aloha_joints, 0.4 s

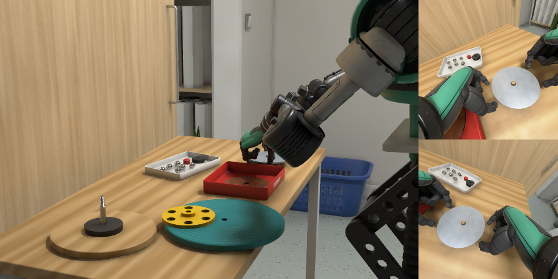R joints 48 78 -77 105 63 -22 45, 459 -293 830, -2 36 -93, 100 0 -2, 30, tips 15 15 124, 15 78 125, 6 43 75, -10 40 66, -21 39 59. L joints 44 8 -74 87 9 -65 85, 459 -156 829, 1 -36 -93, -100 -1 -1, 30, tips 15 -16 124, 15 -79 125, 6 -44 75, -10 -40 66, -21 -39 60. Torso joints 307. Base. Camera -142 1304 1292, 45 -86 -25, -89 -46 -1
[0.776, 0.132, -1.285, 1.519, 0.152, -1.128, 1.484, 0.32, 0.015, -0.016, 0.124, 0.015, -0.079, 0.125, 0.006, -0.044, 0.075, -0.010, -0.040, 0.066, -0.021, -0.039, 0.060, 0.845, 1.355, -1.344, 1.836, 1.093, -0.383, 0.786, 0.32, 0.015, 0.015, 0.124, 0.015, 0.078, 0.125, 0.006, 0.043, 0.075, -0.010, 0.040, 0.066, -0.021, 0.039, 0.059, 0.307, 0.000, 0.000, 0.000]

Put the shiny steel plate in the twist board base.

[0.766, 0.109, -1.291, 1.482, 0.132, -1.111, 1.493, 0.32, 0.015, -0.016, 0.124, 0.015, -0.079, 0.125, 0.006, -0.044, 0.075, -0.010, -0.040, 0.066, -0.021, -0.039, 0.060, 0.824, 1.329, -1.341, 1.824, 1.034, -0.376, 0.834, 0.31, 0.015, 0.015, 0.124, 0.015, 0.078, 0.125, 0.006, 0.043, 0.075, -0.010, 0.041, 0.066, -0.022, 0.039, 0.059, 0.307, 0.000, 0.000, 0.000]
